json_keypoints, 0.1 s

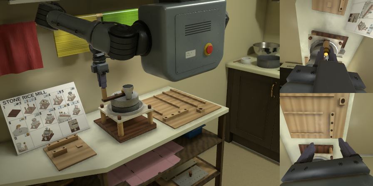R 384 -267 273, 0 -1 -100, -98 -19 0, 78. L 449 139 307, 0 -1 -100, 100 -2 0, 19. Base. Camera -748 723 776, 77 -52 -37, -58 -81 -6
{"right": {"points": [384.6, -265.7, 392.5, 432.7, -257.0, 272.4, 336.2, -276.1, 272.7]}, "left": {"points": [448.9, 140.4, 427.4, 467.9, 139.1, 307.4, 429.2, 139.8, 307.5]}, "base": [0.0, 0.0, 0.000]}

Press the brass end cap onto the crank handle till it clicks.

{"right": {"points": [384.6, -265.7, 392.4, 432.7, -256.9, 272.3, 336.2, -276.0, 272.5]}, "left": {"points": [449.0, 140.4, 426.5, 476.5, 138.9, 306.4, 420.7, 140.0, 306.6]}, "base": [0.0, -0.1, 0.000]}
